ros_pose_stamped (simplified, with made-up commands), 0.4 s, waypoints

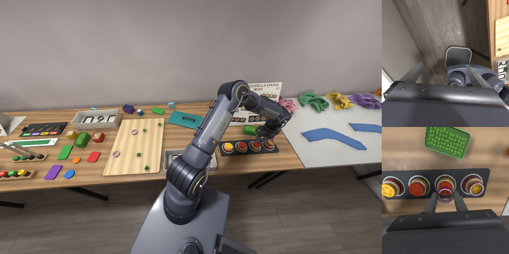R -265 -615 853, 1 1 -100, -89 -46 -1, 40. L 333 270 1249, 0 0 -100, 0 -100 0, 110. Base. Head -70 52. Camera -5 -72 1523, 21 -58 -79, -94 -34 0
right_pose: {position: {x: -0.2651, y: -0.6151, z: 0.8532}, orientation: {x: -0.855, y: 0.519, z: -0.001, w: 0.004}}
right_gripper: {position: 0.0400}
left_pose: {position: {x: 0.3334, y: 0.2698, z: 1.2492}, orientation: {x: -1.000, y: 0.000, z: 0.000, w: 0.001}}
left_gripper: {position: 0.1100}
base: {forward: 0.0000, left: 0.0000, turn_left: 0.000}
head: {pan: -1.224, tilt: 0.907}

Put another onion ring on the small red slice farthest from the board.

right_pose: {position: {x: -0.2646, y: -0.6147, z: 0.8403}, orientation: {x: -0.855, y: 0.519, z: -0.001, w: 0.004}}
right_gripper: {position: 0.0384}
left_pose: {position: {x: 0.3334, y: 0.2697, z: 1.2492}, orientation: {x: -1.000, y: 0.000, z: 0.001, w: 0.000}}
head: {pan: -1.222, tilt: 0.906}
